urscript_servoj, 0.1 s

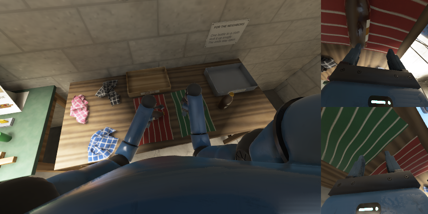R joints 6 2 110 0 -112 -56, 435 -252 120, 0 0 -100, -77 64 0, 58. L joints -34 10 96 -8 -112 121, 424 18 105, 0 17 -99, -100 0 0, 75. Torso joints 777. Base. Camera 94 -13 865, 47 -9 -88, -19 -98 0
servoj([0.1018, 0.0333, 1.9196, -0.0018, -1.9555, -0.9769]) # right
rq_move(98) # right
servoj([-0.5975, 0.1788, 1.6787, -0.1476, -1.9486, 2.1183]) # left
rq_move(50) # left
set_torso([0.777])
set_base([0.000, 0.000, 0.0000])

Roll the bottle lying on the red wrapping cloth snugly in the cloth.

servoj([0.0281, -0.0432, 1.9622, -0.0019, -1.9214, -1.0516]) # right
rq_move(114) # right
servoj([-0.5727, 0.0921, 1.7749, -0.1007, -1.9289, 2.1092]) # left
rq_move(77) # left
set_base([0.000, 0.000, -0.0002])
